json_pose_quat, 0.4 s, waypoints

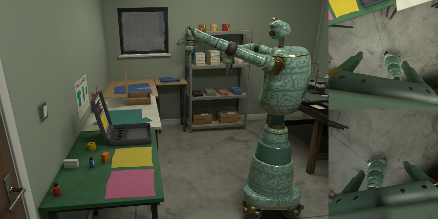R 465 -242 372, 0 0 -100, 0 -100 0, 110. L 565 426 545, 0 0 -100, 11 -99 0, 110. Base. Camera -132 2058 803, 46 -83 -32, -88 -48 -3
{"right": {"position": [0.465, -0.242, 0.372], "rotation": [0.000, -1.000, 0.000, 0.001], "gripper": 0.110}, "left": {"position": [0.565, 0.426, 0.545], "rotation": [0.001, -0.998, -0.055, 0.000], "gripper": 0.110}, "base": [0.000, 0.000, 0.000]}

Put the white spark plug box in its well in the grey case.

{"left": {"position": [0.565, 0.426, 0.544]}, "base": [0.030, 0.032, 0.001]}
